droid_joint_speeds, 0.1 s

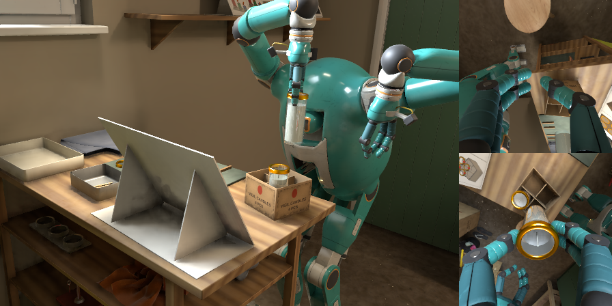R joints 147 15 -74 60 -61 102 41, 395 166 325, 0 -1 -100, -76 -65 0, 45, tips 0 -30 145, 12 30 146, -12 34 147. L joints 97 120 -59 123 -54 93 27, 320 371 215, -7 -16 -98, 99 -9 -6, 12, tips 0 16 146, 12 -14 146, -12 -14 146. Torso joints 417. Base. Camera 1279 912 546, -63 -71 -32, -76 65 4

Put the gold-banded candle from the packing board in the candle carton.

[-0.29, -0.05, -0.15, 0.46, -0.18, -0.41, 0.27, 0.76, 0.000, 0.000, 0.000, 0.000, 0.000, 0.000, 0.000, 0.000, 0.000, 0.00, 0.03, -0.01, 0.01, 0.01, -0.01, -0.03, 0.90, 0.000, 0.000, 0.000, 0.000, 0.000, 0.000, 0.000, 0.000, 0.000, 0.000, 0.000, 0.000, 0.00]
